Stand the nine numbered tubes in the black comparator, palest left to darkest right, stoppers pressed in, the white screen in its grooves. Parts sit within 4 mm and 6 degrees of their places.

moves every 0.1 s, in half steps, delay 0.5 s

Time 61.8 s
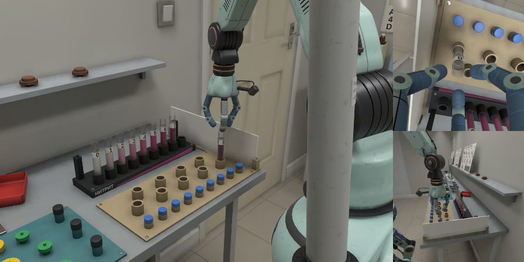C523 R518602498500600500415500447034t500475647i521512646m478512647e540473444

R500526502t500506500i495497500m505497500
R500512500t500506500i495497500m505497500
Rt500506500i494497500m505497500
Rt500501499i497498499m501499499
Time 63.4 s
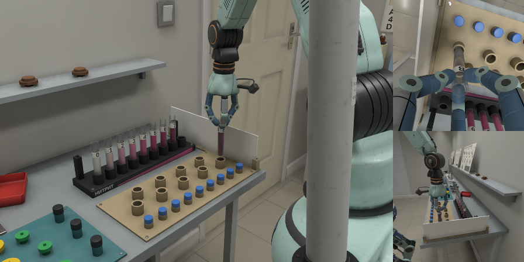C523 R517598498500600500415500447013t500487646i513508646m487507646e541472442

R433502562
R434502558
R442502554
R458502539
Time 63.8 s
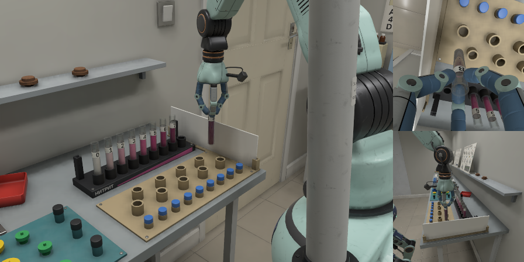C523 R507594508500600500415500447013t500487646i513508646m487507646e536478448

R473502526
R487500511
R497500503
hold
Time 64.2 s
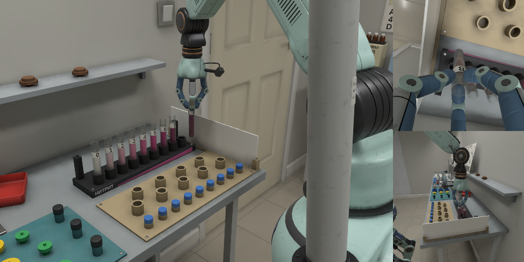C523 R493595521500600499415499448013t500487646i513508646m487507646e528488457

hold
R500510500501498502500
R501520502i478486485
R501526502
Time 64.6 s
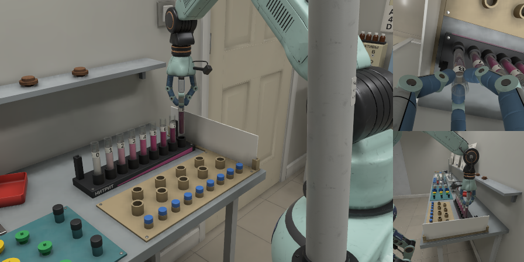C523 R487595526500600499415499448013t500487646i513508646m487507646e527492459

R500526502500498500500
R500532500
R500534498500498500500
R500528500
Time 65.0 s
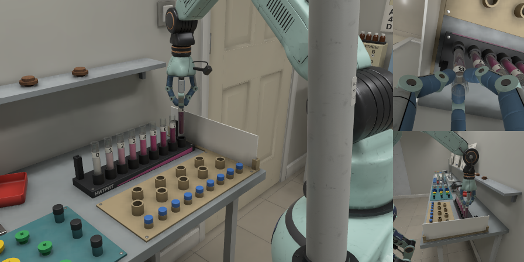C523 R488597526499600500415499447013t500487646i513508646m487507646e527492460

R500518500
R500510500
hold
hold
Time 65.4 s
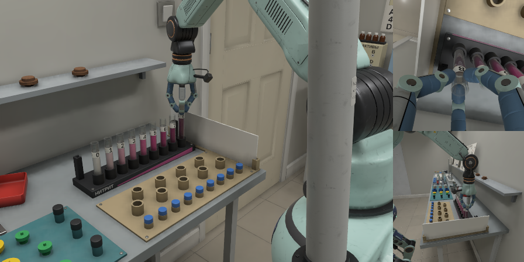C523 R488603527499600500416499446013t500487646i514508646m487507646e525495462

R500500500t500509495i488492493m513493493
R500498500t500501500i499500500m501500500
Rt500498500i502501500m498501500
Rt500496500i503502500m497502500
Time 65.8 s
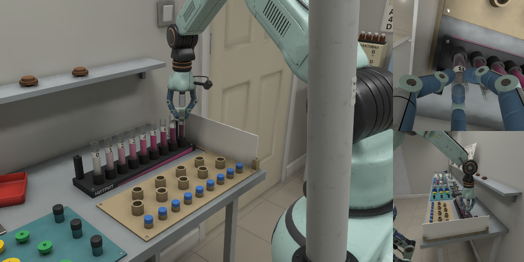C523 R488607527499600500416499446013t500487646i514508646m487507646e525496463

R500498500t500490499i507504499m492504499
R500492500t500490500i507504500m493504500
R500470500t500494500i504502500m495503500
R500452498
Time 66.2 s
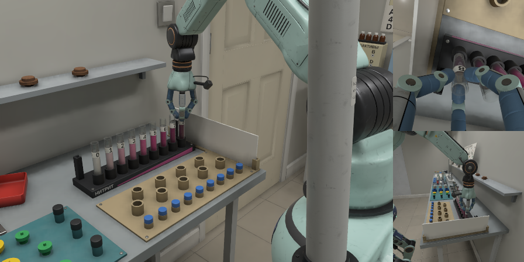C523 R488606527499600500416499446017t500485647i515509647m485508647e525496463

R499452487500504500500
R496464474500510500500
R492484447500516500500
R488500423498518500500
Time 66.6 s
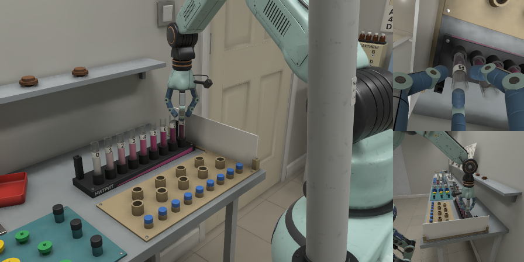C523 R488604527499600500416499446034t500475646i522513646m479512647e526495462

R485512408498520500500
R484520404500520500500
R485528402500522500500
R485532402498522500500
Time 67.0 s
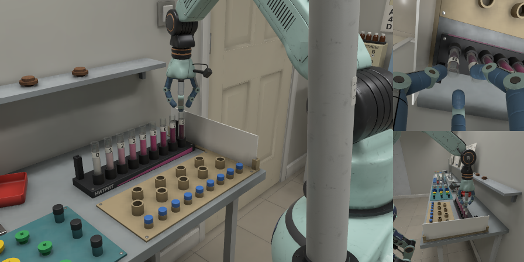C523 R487596520498600500412499452034t500475646i522513646m478513646e527488456

R484532404498522500500
R486534404498522500500
R486534404498522500500
R484534404498520500500
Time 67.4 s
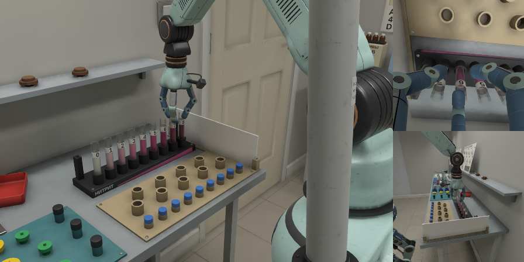C523 R483600499498600501406499466034t500475646i522513646m478513646e526481446

R484532404498520500500
R486532404498522500500
R486532406500522500500
R484532405500522500500
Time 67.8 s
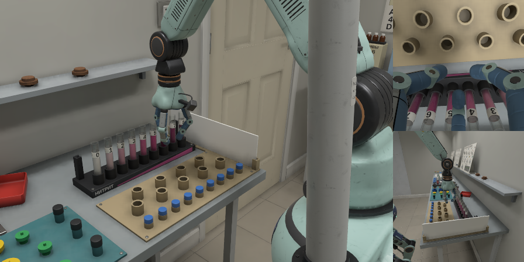C523 R480607478499600500402499483034t500475646i522512646m478513646e523478439

R484534404498522500500
R486534404498522500500
R486532406498522500500
R486528414498520500500
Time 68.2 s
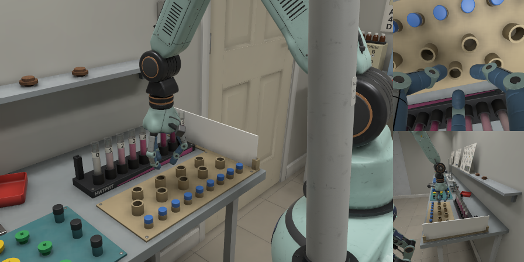C523 R476615457499600500400499499034t500475646i522513646m478513646e518478432

R491522436500514500500
R493514459500510502500
R498506481
R501502494
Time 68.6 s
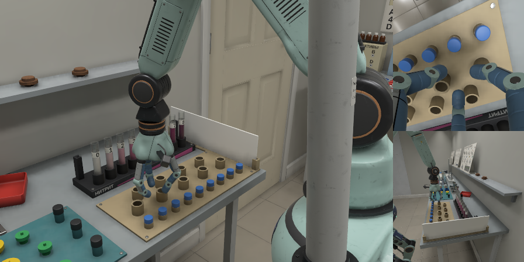C523 R473622436500600500401500515034t500475646i522513646m478513646e510481425

R500500500
hold
R500502500t500504500i496498500m504498500
R500514500
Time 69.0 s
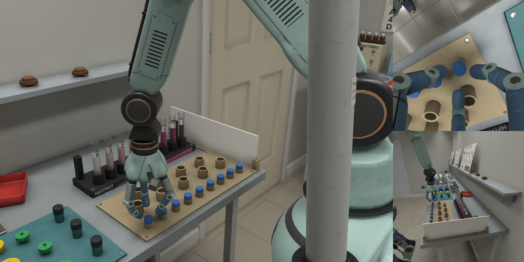C523 R471625426500600500403500523034t500475646i522512646m478513646e506482420

R499528498t500504500i496498500m504498500
R499526498t500504500i496497500m504498500
R500518500t500504500i496497500m504498500
R500508500t500504500i496497500m504497500
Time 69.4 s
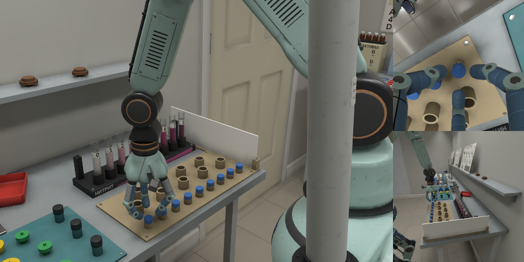C523 R471625426499600500403500523033t500476646i521512646m479512647e506482420

Rt500504500i496498500m504497500
Rt500499500i499500499m501499499
Rt500503498i494497497m506497497
R500494500t500507496i490494494m510495494
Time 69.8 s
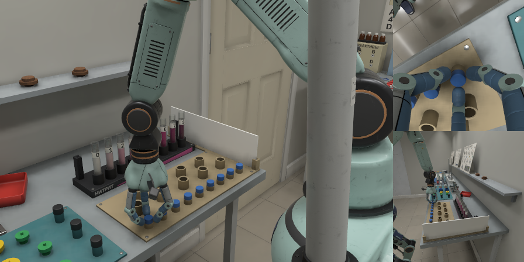C523 R471630425500600500403500523021t500482646i516509647m484510647e503486421

R500484502t500510496i488493494m512493494
R495466505500498500500t500509496
R487450511500496500500
R468444529500488500500
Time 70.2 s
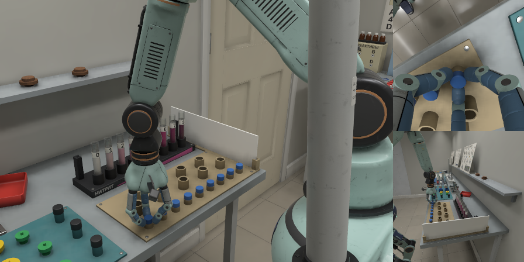C523 R471631425499600500403500523018t500483646i514508646m485508647e503486421

R449444547500480500500
R438442559500476500500
R433440564500476500500
R436438567500476500500
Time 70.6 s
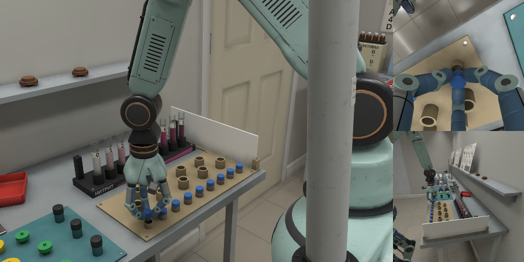C523 R470624427499600500402499522016t500484646i513507646m486508646e507482420

R442438570502474500500
R443438573502474500500
R441444574500474500500
R437460573500476500500
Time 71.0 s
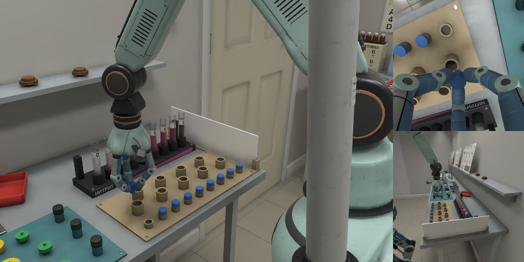C523 R457611439499600499400499505016t500484646i513507646m486508646e510480423

R433476570502476500500
R445490555502482500500
R465500535502488500500
R484500517
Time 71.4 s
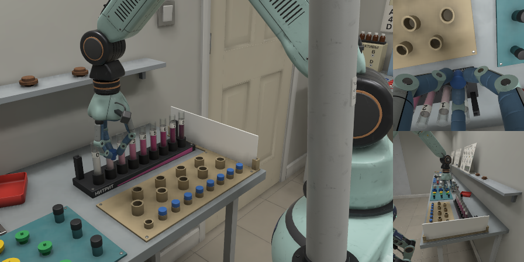C523 R445597454499600499401499485016t500484646i513507646m486508646e510482428

R495500505
hold
hold
R498510500t500511495i486492492m515492492
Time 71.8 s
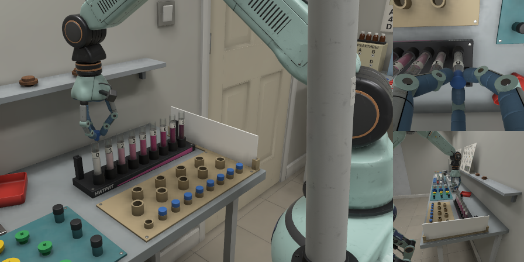C523 R433595466500600500404500471016t500484646i513507646m486508646e503491433

R498518501t500519490i477486484m524487484
R498522501t500524486i471483477m530483477
R500522500t500524485m530483476
R502530499i471483477
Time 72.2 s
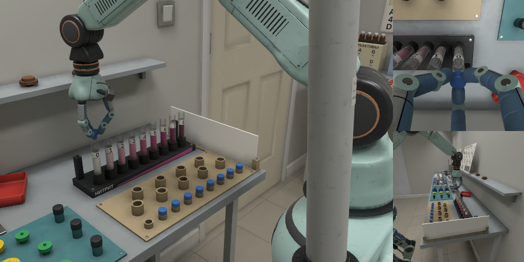C523 R433595467500600500404500471016t500484646i513507646m486508646e503491433

R500534500
R500530500m529482477
R500534500
R500522500
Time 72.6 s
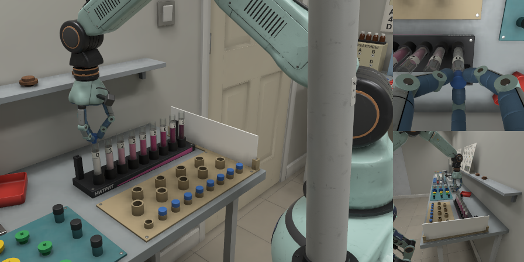C523 R432599467500600500404500471014t500485645i513507646m487508646e501493434

R500508500
R500496500
R500486498
R500486498
